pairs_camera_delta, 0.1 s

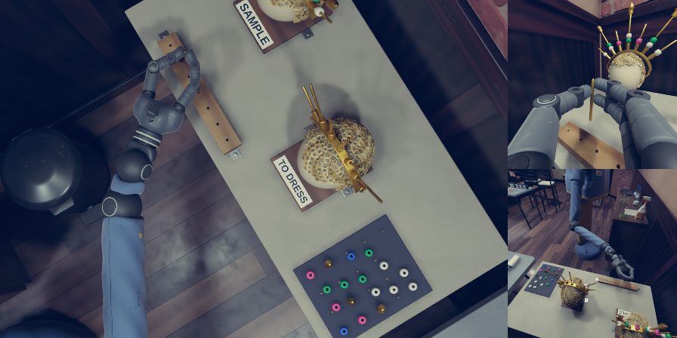R -156 -246 1407, 40 -91 6, 91 40 6, 1, tips 0 -12 176, 15 11 178, -15 11 178. Base. Camera 1520, -1 -9 -100

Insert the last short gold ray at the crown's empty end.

position x=+35 y=+38 z=-18 rotation rx=+3.3 ry=-2.9 rz=+3.8 grip=-1 thumb thumb_x=+0 thumb_y=+8 thumb_z=-3 index index_x=+0 index_y=-5 index_z=-2 middle middle_x=+0 middle_y=-5 middle_z=-2 | base forward=+0 left=+0 turn_left=+0.0
